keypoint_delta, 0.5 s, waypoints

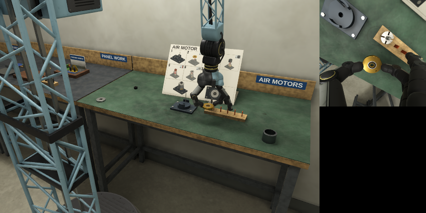R 217 545 1033, 1 100 1, 100 -1 7, 44, tips 0 -36 160, 30 98 175, 0 31 160, -30 96 176. Camera 625, -1 47 88, 100 2 0

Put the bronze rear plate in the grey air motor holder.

R466475541524500471470501528t500522489i500497501m500468482r500498501
